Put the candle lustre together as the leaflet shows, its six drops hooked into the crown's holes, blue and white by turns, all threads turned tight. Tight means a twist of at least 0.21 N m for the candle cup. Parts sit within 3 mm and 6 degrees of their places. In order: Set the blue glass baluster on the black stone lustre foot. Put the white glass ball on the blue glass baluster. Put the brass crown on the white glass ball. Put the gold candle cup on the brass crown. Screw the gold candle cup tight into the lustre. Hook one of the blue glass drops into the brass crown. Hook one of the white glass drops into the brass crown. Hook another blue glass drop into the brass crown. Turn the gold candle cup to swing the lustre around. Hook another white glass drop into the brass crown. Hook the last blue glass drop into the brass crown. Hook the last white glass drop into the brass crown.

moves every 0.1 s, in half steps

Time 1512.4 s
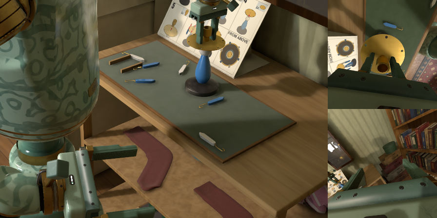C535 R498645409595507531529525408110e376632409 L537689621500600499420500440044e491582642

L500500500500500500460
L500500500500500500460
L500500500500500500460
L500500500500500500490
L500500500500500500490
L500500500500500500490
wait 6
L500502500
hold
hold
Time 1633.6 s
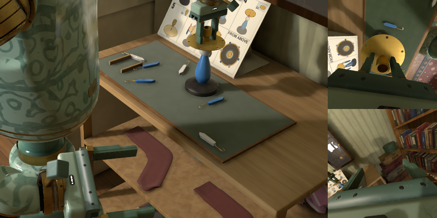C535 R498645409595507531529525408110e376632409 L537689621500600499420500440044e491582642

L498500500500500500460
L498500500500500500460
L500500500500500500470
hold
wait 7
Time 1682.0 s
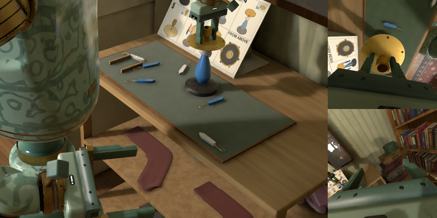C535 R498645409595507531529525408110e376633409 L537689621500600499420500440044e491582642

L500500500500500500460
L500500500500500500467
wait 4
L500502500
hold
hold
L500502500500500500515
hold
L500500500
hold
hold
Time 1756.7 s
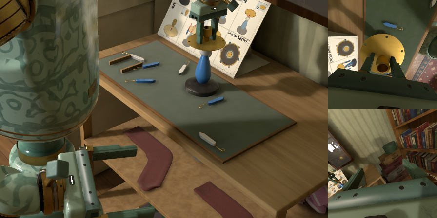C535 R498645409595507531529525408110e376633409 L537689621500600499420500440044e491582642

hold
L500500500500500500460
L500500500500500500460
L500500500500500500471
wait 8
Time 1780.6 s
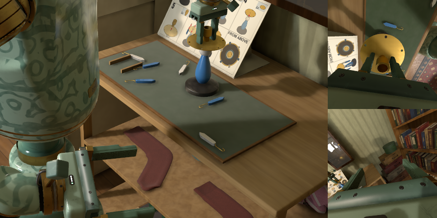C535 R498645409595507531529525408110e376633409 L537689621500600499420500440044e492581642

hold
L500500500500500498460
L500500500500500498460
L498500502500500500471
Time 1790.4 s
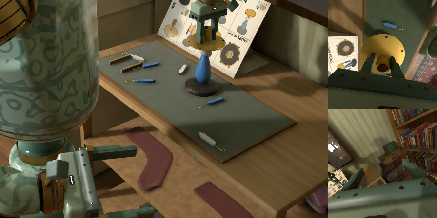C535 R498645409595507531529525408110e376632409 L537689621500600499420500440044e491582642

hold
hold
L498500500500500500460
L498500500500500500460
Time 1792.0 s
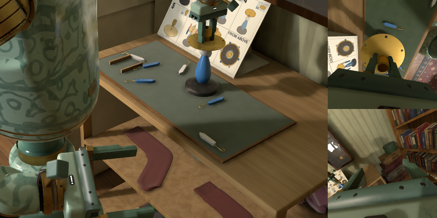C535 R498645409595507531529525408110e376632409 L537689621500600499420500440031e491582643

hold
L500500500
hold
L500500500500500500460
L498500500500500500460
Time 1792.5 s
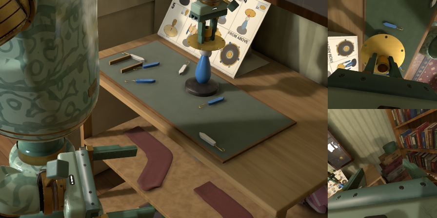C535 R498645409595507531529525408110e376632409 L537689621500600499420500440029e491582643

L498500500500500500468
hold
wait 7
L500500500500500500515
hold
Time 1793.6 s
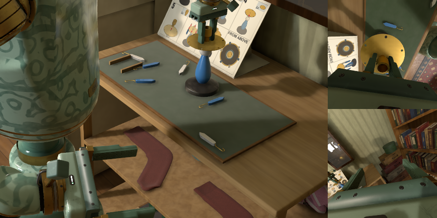C535 R498645409595507531529525408110e376632409 L537689621500600499420500440044e491582643

L500502500
hold
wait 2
L500500500500500500460
L500500500500500500460
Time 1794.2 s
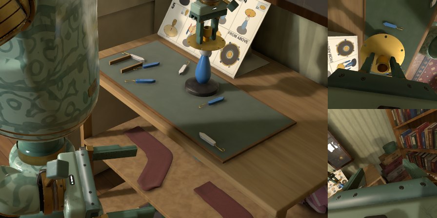C535 R498645409595507531529525408110e376632409 L537689621500600499420500440033e491582643

L500500500500500500468
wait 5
L500502500
hold
hold
hold
L500500500500500500515
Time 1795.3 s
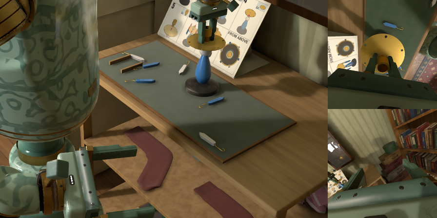C535 R498645409595507531529525408110e376632409 L537689621500600499420500440029e491582642

hold
hold
hold
L500500500500500500460
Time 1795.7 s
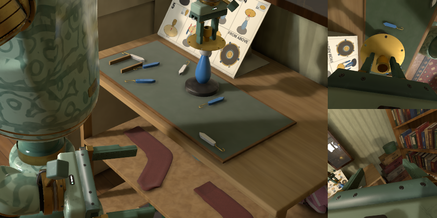C535 R498645409595507531529525408110e376632409 L537689621500600499420500440042e491582642

L500500500498500500460
L498500500500500500471
hold
hold
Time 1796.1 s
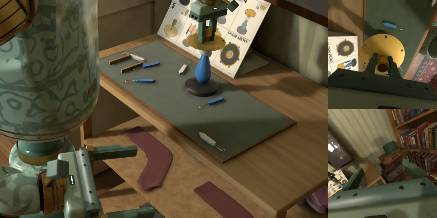C535 R498645409595507531529525408110e376632409 L537689621500600499420500440029e491582642

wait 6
L500500500500500500515
hold
hold
hold
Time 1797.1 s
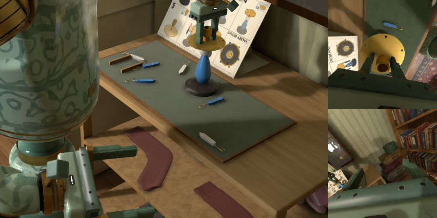C535 R498645409595507531529525408110e376632409 L537689621500600499420500440044e491582642

L500500500500500500460
L500500500500500500460
L500500500500500500461
hold
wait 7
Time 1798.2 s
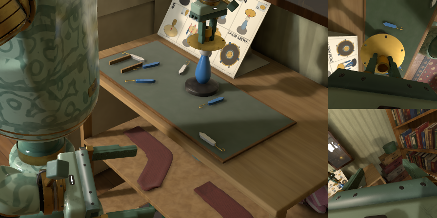C535 R498645409595507531529525408110e376632409 L537689621500600499420500440029e491582642

L500502500500500500515
L500500500
hold
hold
L498500500498500500460
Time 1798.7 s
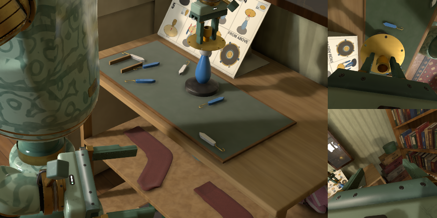C535 R498645409595507531529525408110e376632409 L537689621500600499420500440044e491582642

L498500500500500500460
L500500502500500500460
L500500500500500500490
L500500500500500500490
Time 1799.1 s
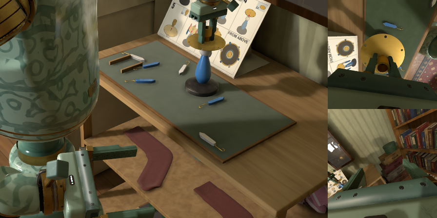C535 R498645409595507531529525408110e376632409 L537689621500600499420500440029e491582643

L500500500500500500490
hold
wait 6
L500500500500500500515
hold
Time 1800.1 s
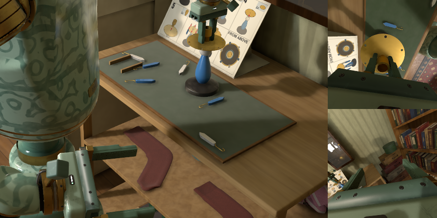C535 R498645409595507531529525408110e376632409 L537689621500600499420500440042e491582642

hold
hold
L500500500500500500460
L500500500500500500460
L498500500500500500468
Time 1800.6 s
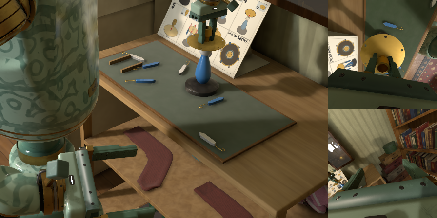C535 R498645409595507531529525408110e376632409 L537689621500600499420500440029e491582642

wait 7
L500502500
hold
hold
hold
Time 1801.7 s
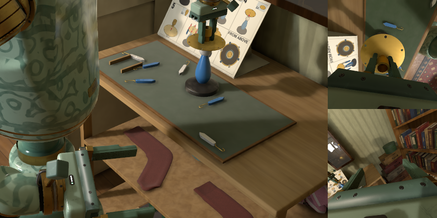C535 R498645409595507531529525408110e376632409 L537689621500600499420500440029e491582642

L498500500500500500515
hold
hold
hold
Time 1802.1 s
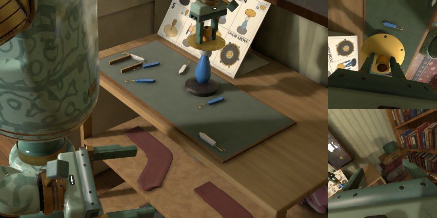C535 R498645409595507531529525408110e376632409 L537689621500600499420500440044e491582642

L500500502500500500460
L500500502500500500460
L500500500498500500471
hold
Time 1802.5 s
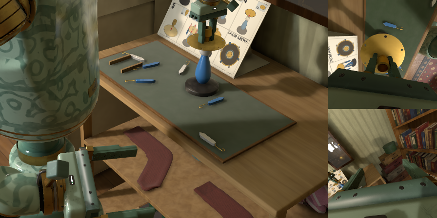C535 R498645409595507531529525408110e376632409 L537689622500600499420499440029e491582643

hold
L500500500500500500500
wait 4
L500502500
hold
hold
L500502500500500500515
L500500500
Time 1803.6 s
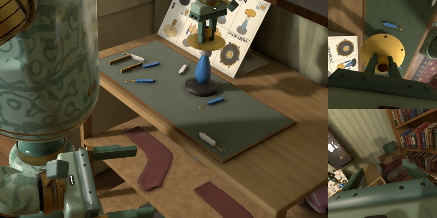C535 R498645409595507531529525408110e376632409 L537689621500600499420500440031e491582643

hold
hold
L500500500500500500460
L500500500500500500460
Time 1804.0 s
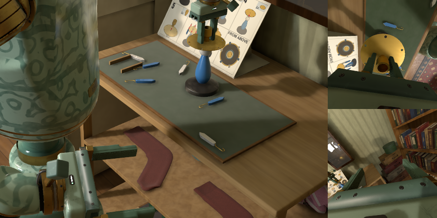C535 R498645409595507531529525408110e376632409 L537689621500600499420500440029e491582642

L500500500500500500465
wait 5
L500502500
hold
hold
L500502500500500500515
hold
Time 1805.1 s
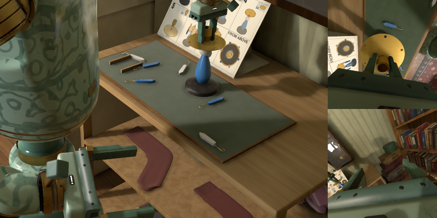C535 R498645409595507531529525408110e376632409 L537689621500600499420500440043e491582642

L498500500
hold
hold
hold
L500500500500500500460
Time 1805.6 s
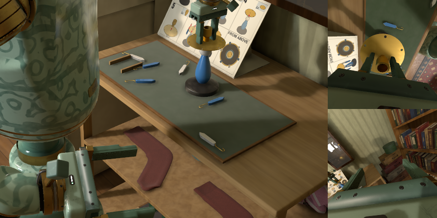C535 R498645409595507531529525408110e376632409 L537689621500600499420500440039e491582642

L500500500500500500460
L500500500498500500471
hold
hold
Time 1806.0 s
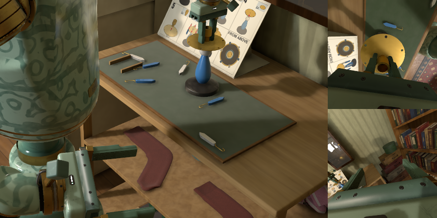C535 R498645409595507531529525408110e376632409 L537689621500600499420500440029e491582643

L500500500500500500500
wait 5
L500500500500500500515
hold
hold
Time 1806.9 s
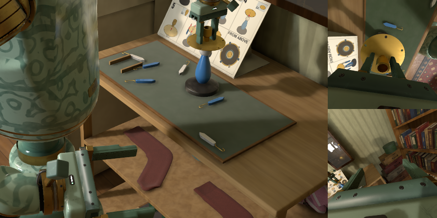C535 R498645409595507531529525408110e376632409 L537689621500600499420500440044e491582642

hold
L498500500500500500460
L498500500500500500460
L500500500500500500471
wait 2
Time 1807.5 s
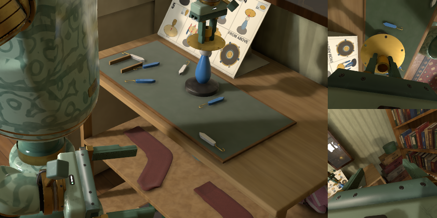C535 R498645409595507531529525408110e376632409 L537689621500600499420500440029e491582642

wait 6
L500500500500500500515
hold
hold
hold
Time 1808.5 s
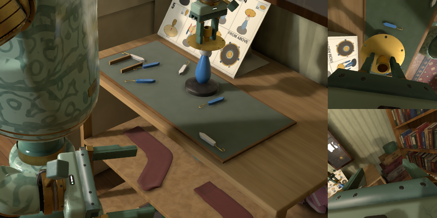C535 R498645409595507531529525408110e376632409 L537689621500600499420500440044e491582642

L500500500500500500460
L500500500500500500460
L498500500500500500465
hold
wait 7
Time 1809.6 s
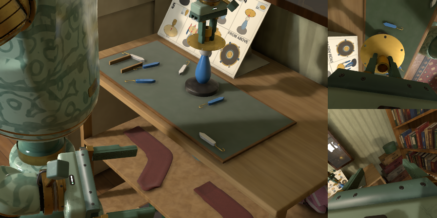C535 R498645409595507531529525408110e376632409 L537689621500600499420500440029e491582642

L500500500500500500515
hold
hold
hold
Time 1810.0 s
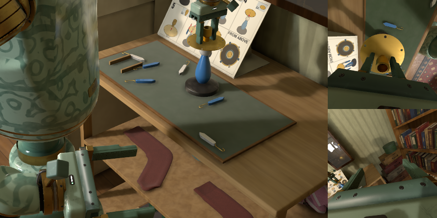C535 R498645409595507531529525408110e376632409 L537689621500600499420500440044e491582642

L500500500500500500460
L500500500500500500460
L498500500500500500471
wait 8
L500500500500500500515
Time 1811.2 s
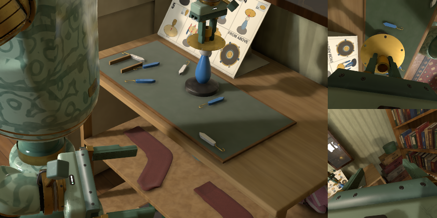C535 R498645409595507531529525408110e376632409 L537689621500600499420500440029e491582642

hold
hold
hold
L500500500500500500460
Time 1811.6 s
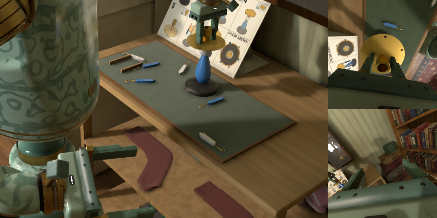C535 R498645409595507531529525408110e376632409 L537689621500600499420500440044e491582642

L500500500500500500460
L500500500500500500471
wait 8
L500500500500500500515
hold
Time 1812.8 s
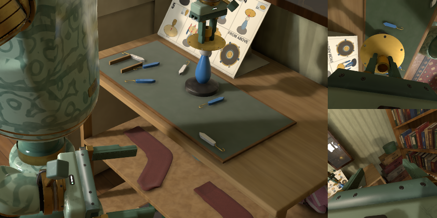C535 R498645409595507531529525408110e376632409 L537689621500600499420500440034e491582642

hold
hold
L498500500500500500460
L498500500500500500460
